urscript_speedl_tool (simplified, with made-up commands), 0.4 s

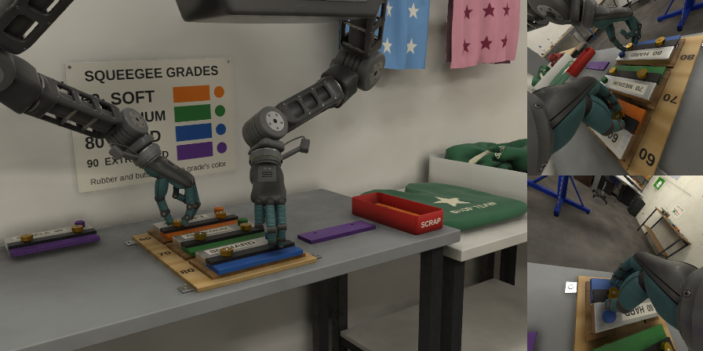R 12 336 1018, -1 100 1, 0 1 -100, 30, tips 16 24 124, 24 70 125, 7 70 125, -10 40 66. L -197 335 1162, -1 100 0, -100 -1 6, 15, tips 18 -31 124, 24 -63 125, 6 -59 125, -10 -43 55. Base. Camera 1236, -1 21 98, 100 3 0

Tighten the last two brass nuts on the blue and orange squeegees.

right: speedl(in_tool([-0.002, -0.001, -0.001, -0.01, 0.00, -1.11]), a=5)
right: rq_move(207)
right: set_thumb([0.000, 0.018, 0.000])
right: set_index([0.000, -0.015, 0.000])
right: set_middle([-0.002, -0.020, 0.000])
right: set_ring([0.000, 0.000, 0.000])
left: speedl(in_tool([-0.001, 0.001, -0.002, 0.01, 0.00, 1.13]), a=5)
left: rq_move(255)
left: set_thumb([-0.005, 0.000, 0.001])
left: set_index([0.000, 0.002, 0.000])
left: set_middle([0.000, 0.000, 0.000])
left: set_ring([0.000, 0.000, 0.000])
set_base([0.000, 0.000, 0.000])
